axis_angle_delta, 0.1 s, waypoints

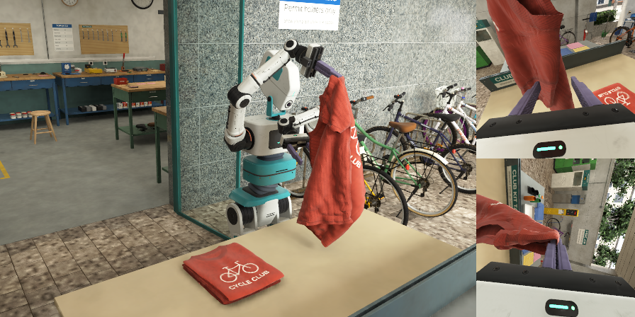R 570 -135 1568, 92 8 -37, 38 -5 93, 3. L 466 -144 1204, 90 -22 -38, -24 -97 0, 80. Base. Camera 1660 -1396 1741, -77 56 -30, 58 81 2

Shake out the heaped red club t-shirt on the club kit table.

right position: 0.0 0.0 0.0; rotation: 0.87 -0.43 0.26 0.6; gripper: 0.0
left position: 3.9 -1.2 -1.5; rotation: -0.19 -0.38 -0.90 0.1
base: 0.0 0.0 0.0
